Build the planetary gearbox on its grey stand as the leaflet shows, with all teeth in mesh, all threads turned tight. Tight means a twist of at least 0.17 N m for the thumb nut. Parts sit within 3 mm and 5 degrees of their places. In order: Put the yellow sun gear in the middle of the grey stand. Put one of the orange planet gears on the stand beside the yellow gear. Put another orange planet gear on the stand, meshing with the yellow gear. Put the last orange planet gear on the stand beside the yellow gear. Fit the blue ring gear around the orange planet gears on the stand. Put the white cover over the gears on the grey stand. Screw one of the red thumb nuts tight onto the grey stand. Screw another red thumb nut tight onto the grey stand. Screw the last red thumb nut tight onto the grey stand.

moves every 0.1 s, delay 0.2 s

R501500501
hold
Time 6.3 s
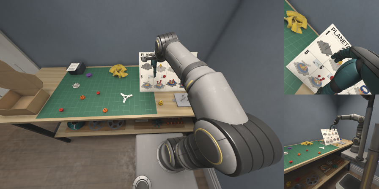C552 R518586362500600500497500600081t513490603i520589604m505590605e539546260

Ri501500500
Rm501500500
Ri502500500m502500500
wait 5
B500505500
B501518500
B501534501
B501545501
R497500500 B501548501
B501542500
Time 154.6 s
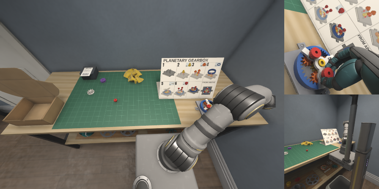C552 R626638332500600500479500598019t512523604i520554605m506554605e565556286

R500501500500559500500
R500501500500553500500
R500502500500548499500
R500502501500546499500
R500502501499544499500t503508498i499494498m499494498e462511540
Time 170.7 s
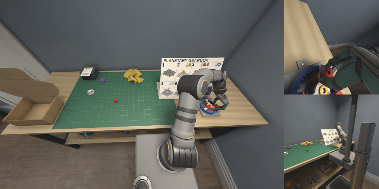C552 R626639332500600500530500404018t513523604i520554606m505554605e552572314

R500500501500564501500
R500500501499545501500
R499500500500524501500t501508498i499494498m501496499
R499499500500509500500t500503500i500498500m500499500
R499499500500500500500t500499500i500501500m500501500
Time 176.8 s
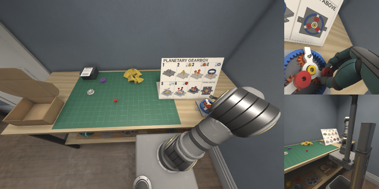C552 R626639332500600500581501559018t513523604i520555605m505554606e552549277

R499500501499542499500
R499500501499549499500
R499499501499557498500
R499499501499564498500
R499499502499567499500
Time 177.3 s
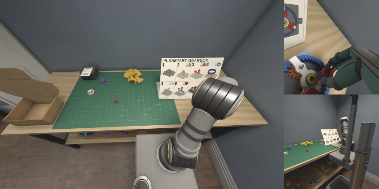C552 R626639332499600501600501499018t513524604i520555605m505554606e545552291

R499500502499568500500e513538549
R499500501499568500500
R499500501499568500500
R499500501499567500500
R499500501500567500500
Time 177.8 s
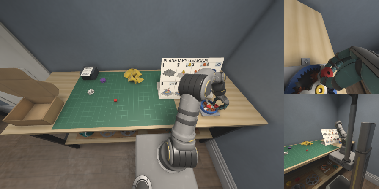C552 R626639332500600500552500414018t513523605i520554605m505553606e551569311

R500500501500567500500
R500500501500554501500
R500500501500532501500t502510497m500493497
R499500501500514501500t501505499i499497499m500497499
R499500501500505501500t501500500i500501500m500500501
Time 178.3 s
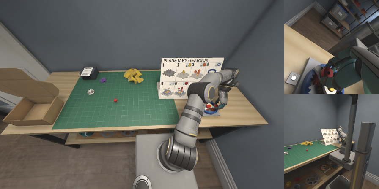C552 R626639332501600500461500408018t513523604i520554605m505553606e569584314

R500500501500488500500t500499500m500501500
R500500501500465500500t499499500i500502500m500502500
R500499500500445500500t499498500i500502500m500502499
R500499500500435500500t500496500i500503500m500503500
R500499500499432500500t500497500i500504500m500506499
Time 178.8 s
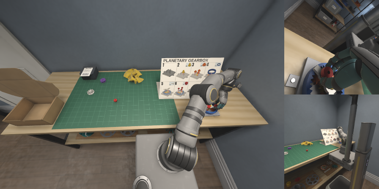C552 R626639332500600500477500403022t513521605i520557605m505555606e562580315

R500499500499431500500i500502500
R499499500499431500500m500503499
R499500500499431500500
R499500500500431500500m500499500
R499501501500432500500
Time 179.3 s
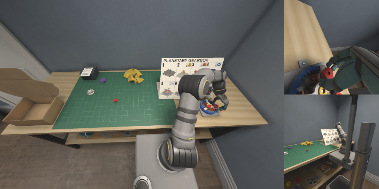C552 R626639332500600500571500430030t513518605i520560605m505561605e545561304

R499500501500436500500
R499500501500443500500
R499500501501450500500
R500499501501456500500
R502498500500461500500
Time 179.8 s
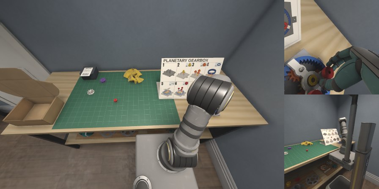C552 R626639332499600499598501519029t513518605i520560605m505560605e548550284

R502498500500464500500
R502499500500466500500
R501499501501463500500
R500499502501458500500
R501498502501452500500
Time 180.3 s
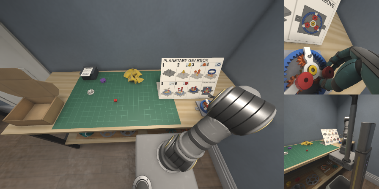C552 R626639331500600498572501570029t513518605i520560605m505560605e556549274

R501499502501445501500
R501499501501438501500
R500500500501434501500
R500500500500432500500
R500501500500432500500
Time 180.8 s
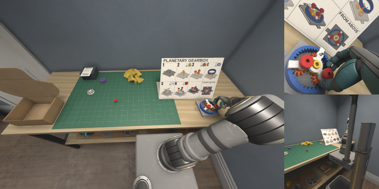C552 R626638332500600499500501600029t513518605i520560605m505560605e572555272

R500501500500432500500
R500501499500433501500
R500500500499433500500
R500500500499433500500
R499499500499435500500t500503500i500497500m500498500
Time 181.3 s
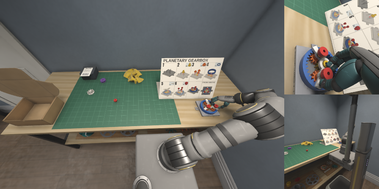C552 R626639332500600500414500550029t513518605i520560605m505560605e589573281

R499499500499452501500t500505500i500495500m500495500
R499499501499474500500t500505500i500495500
Rt500505500i500494500m501495500
R499499501500498500500t500499500i500494500m501495500
Ri500499500m500495500
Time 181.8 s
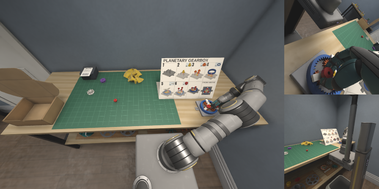C552 R626639332500600500402500480021t513522605i520556606m505556605e591584291

Rt500505499i499498499m500499499
Rt500511497i499496498m500499498
Rt500513497i499495498m500498498
R500500500500502500500t500517495i499492497m499494497
R499499500500507500500t501518494i498491497m499492497
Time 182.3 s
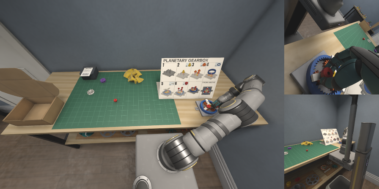C552 R626639332500600500402500479019t514522604i520554605m506554605e591584291

R499499501500525499500t501518494i498491497
R499499501500545499500t502518494
R499499501500560500500t502520493i499490497m500492497
R499499501500565500500
R499499501500566500500
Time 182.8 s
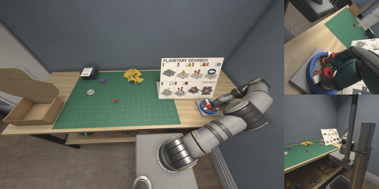C552 R626639332501600500403501523018t513523604i520554605m505553605e590576284

R499499501501566500500t502521493i498490497
R499499501501566500500t502523492i497489497m500491497
R499499501501566500500t503525491m500491496
R499499501500566500500i498489496
R500500500500565500500
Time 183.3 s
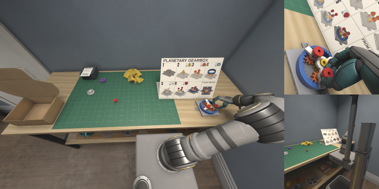C552 R626639332500600500468500595017t512523604i520553605m506553605e576558273

R500500500500561500500
R499500500499557499500
R499500500499551499500
R499500501500543499500t505523491m499488495
R499500501500537499500
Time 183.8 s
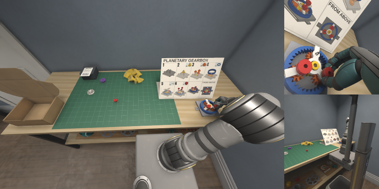C552 R626639332499600499557501582017t512525604i521554605m506555605e559550273

R499500501500533500500
R499500502500534500500
R500500501499537500500
R500500501498540499500
R500499501498545498500t505521492i497486495e484510532
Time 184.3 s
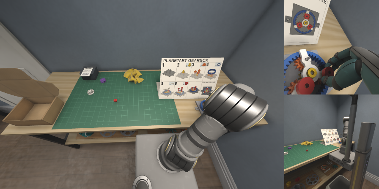C552 R626639332498600501592501540017t512525604i521554605m506555605e550549280

R500499501498553498500
R501499501498560499500
R500499501498564499500
R500499501498565499500
R500499501499566499500
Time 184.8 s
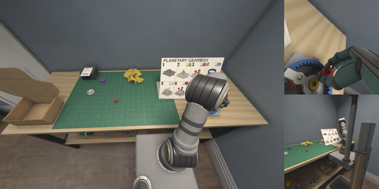C552 R626639332499600501592501460017t514524604i521554605m506554605e546556297

R500500501499566500500
R500500501500566500500
R499500501500562500500
R499500500500555500500
R499500500499543501500
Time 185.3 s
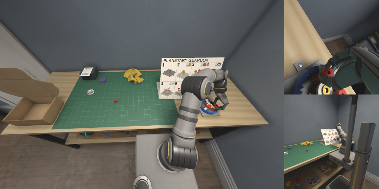C552 R626639332501600500515500401017t512525604i521553605m506555605e556574314

R498500500499525501500
R498499500500511501500t509523492i497488496
hold
Rt511522492
hold
